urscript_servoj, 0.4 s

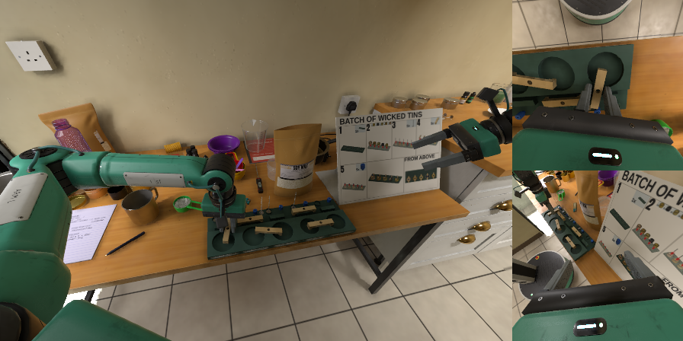R joints -61 135 53 72 164 -69 98, 697 -264 233, 3 77 -64, 100 -4 0, 100. L joints 84 54 -90 127 -96 88 -93, 448 216 32, 0 0 -100, -25 97 0, 24. Torso joints 472. Base. Head 18 38. Camera 137 26 526, 75 24 -62, 31 -95 0
servoj([-1.0713, 2.3491, 0.9280, 1.2588, 2.8627, -1.2007, 1.7021]) # right
rq_move(23) # right
servoj([1.4599, 0.9507, -1.5670, 2.2218, -1.6767, 1.5413, -1.6191]) # left
rq_move(199) # left
set_torso([0.472])
set_base([0.000, 0.000, 0.0000])
set_head([0.3129, 0.6623])

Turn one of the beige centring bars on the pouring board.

servoj([1.4702, 0.9528, -1.5578, 2.2232, -1.6614, 1.5509, -1.6211]) # left
rq_move(255) # left
set_base([0.000, 0.000, 0.0002])
set_head([0.3108, 0.6626])
